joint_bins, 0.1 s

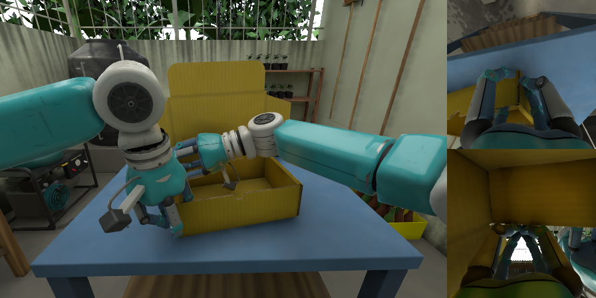R joints 55 2 -32 43 102 -58 -127, 538 115 90, -1 95 -32, -71 21 67, 7, tips 0 -10 124, 4 0 121, 0 10 124, -9 0 124. L joints 49 27 -52 103 49 -98 14, 432 91 40, 16 -6 -99, -55 82 -14, 9, tips 0 4 122, 22 0 123, 0 -19 126, -11 0 127. Torso joints 466. Base. Head 0 22. Camera 167 0 278, 93 0 -37, 0 -100 0

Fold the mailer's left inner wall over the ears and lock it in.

128 128 128 128 128 128 128 0 128 128 128 129 128 128 128 128 128 128 128 128 128 128 128 128 128 128 128 36 128 131 128 130 128 128 128 127 128 125 128 127 128 128 128 128 128 128
